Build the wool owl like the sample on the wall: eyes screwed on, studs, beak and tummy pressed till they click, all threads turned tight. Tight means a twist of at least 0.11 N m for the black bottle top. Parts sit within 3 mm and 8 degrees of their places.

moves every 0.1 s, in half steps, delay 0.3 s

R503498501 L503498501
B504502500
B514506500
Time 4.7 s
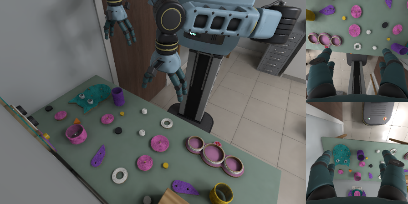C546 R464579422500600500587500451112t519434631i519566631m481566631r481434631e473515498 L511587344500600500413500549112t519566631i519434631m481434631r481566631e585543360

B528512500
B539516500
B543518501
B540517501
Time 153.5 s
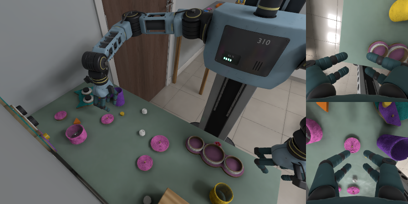C546 R453633369499600500544501590029t519477631i519523631m481523631r481477631e478570439 L597632295500600500408500539035t518526610i519474610m481475610r481526610e672562290

R516552509
R507530505
hold
hold
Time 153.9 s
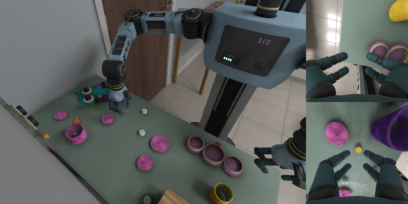C546 R464643372500600500542500591029t519477631i519523631m481523631r481477631e480570445 L597632295500600500408500539035t518526610i519474610m481475610r481526610e672562290

hold
R504504500
R509510500
R513518500
R514524501
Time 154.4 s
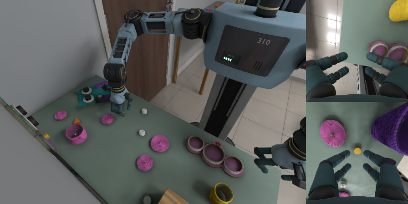C546 R464646372500600500542500591029t519477631i519523631m481523631r481477631e480571445 L597632295500600500408500539035t518526610i519474610m481475610r481526610e672562290

R510528502
R505528502
R501524502
R501518502t500506500i500495500m500495500r500505500
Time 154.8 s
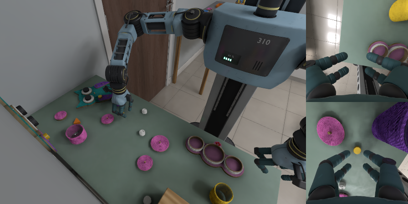C546 R466649372500600500542500591029t519477631i519523631m481523631r481477631e480572444 L597632295500600500408500539035t518526610i519474610m481475610r481526610e672562290

R501512502
Rt500506500i500495500m500495500r500505500
Rt500506500i500495500m500495500r500505500
Rt500506500i500495500m500495500r500505500
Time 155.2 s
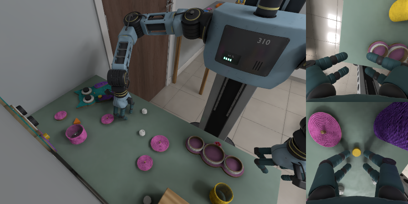C546 R466653372500600500542500591028t519478631i519522631m481522631r481478631e480573443 L597632295500600500408500539035t518526610i519474610m481475610r481526610e672562290

Rt500501500i500499500m500495500r500505500
Rt500500499m500495500r500505500
Rm500495500r500505500
Rm500495500r500505500
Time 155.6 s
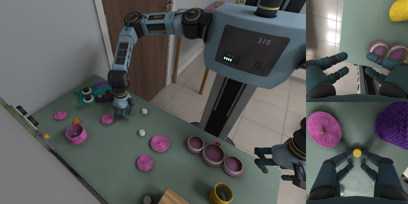C546 R466653372500600500542500591018t519484632i519518632m481515631r481485631e480573443 L597632295500600500408500539035t518526610i519474610m481475610r481526610e672562290

Rm500495500r500505500
Rm500495500r500505500
Rm500495500r500505500
Rt500504499i500494498m500497498r500503498
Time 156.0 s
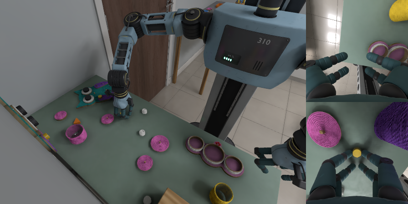C546 R466653372500600500542500591018t519483631i519517631m481510631r481490631e480573443 L597632295500600500408500539035t518526610i519474610m481475610r481526610e672562290

Rt500506498i500491497m500495497r500505497
R501500502t500505498m500494496r500506496
R501486502t500505498i500491497m500494497r500506497
R500468500
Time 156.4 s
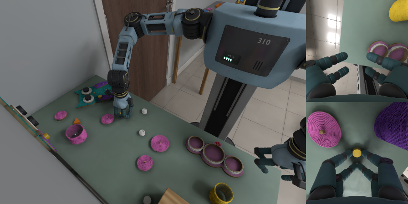C546 R466654372500600500542500591018t519483631i519517631m481507631r481493631e480573443 L597632295500600500408500539035t518526610i519474610m481475610r481526610e672562290

R500436500t500505499
R497408504500498500500
R482380512500486500500
R458370523500468500500
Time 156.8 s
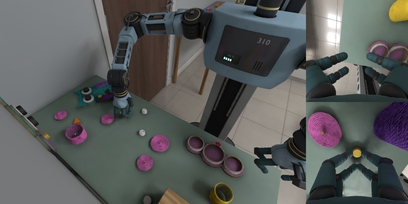C546 R466651372500600500542500591016t519484631i519517631m481506630r481494630e480572444 L597632295500600500408500539035t518526610i519474610m481475610r481526610e672562290

R422390541500442500500
R394424561500420500500
R377460584502404499500
R374482599500396500500
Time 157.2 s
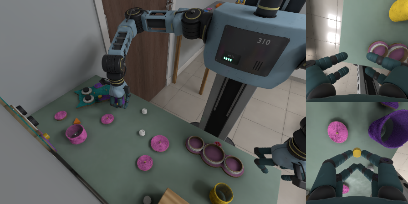C546 R463634374500600500536500593016t519484631i519517631m481506630r481494630e481568448 L597632295500600500408500539035t518526610i519474610m481475610r481526610e672562290

R379496614500394500500
R391502624501392502500
R404508635501394502500
R417516642499394503500
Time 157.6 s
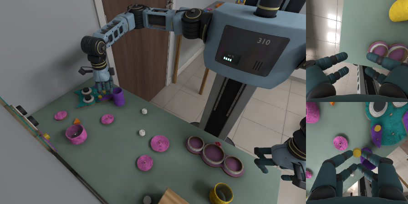C546 R442625387501600500479501598016t519484631i519517631m481506630r481494630e483565453 L597632295500600500408500539035t518526610i519474610m481475610r481526610e672562290

R432532645499398503500
R445548638499404503500
R462564616502422504500
R477572585502442504500
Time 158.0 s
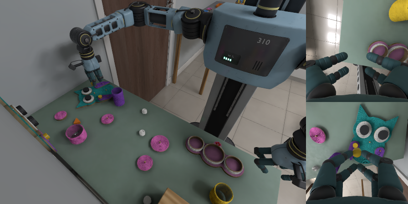C546 R426627409501600499426501568016t519484631i519517631m481506630r481494630e486563457 L597632295500600500408500539035t518526610i519474610m481475610r481526610e672562290

R491570550501466502500
R497560524501482502500
R498544510
R502530504
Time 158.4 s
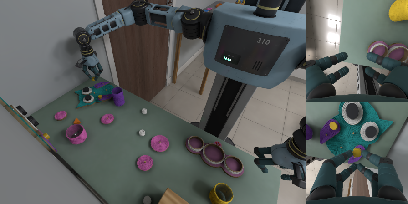C546 R419636427501600499406501533016t519484631i519517631m481506630r481494630e487563458 L597632295500600500408500539035t518526610i519474610m481475610r481526610e672562290

hold
hold
hold
hold
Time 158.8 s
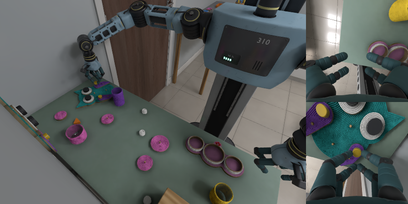C546 R418645430500600500403500526016t519484631i519517631m481506630r481494630e486565457 L597632295500600500408500539035t518526610i519474610m481475610r481526610e672562290

hold
R501500502
R499502503
R499504503
R499504503
R501506502
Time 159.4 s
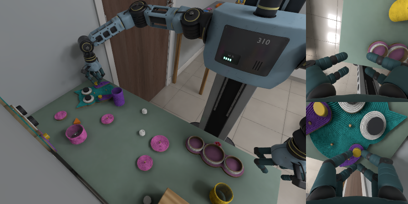C546 R418646430500600500403500526016t519484631i519517631m481506630r481494630e486565457 L597632295500600500408500539035t518526610i519474610m481475610r481526610e672562290

R503508501
R503508501
R503508501
R503508501
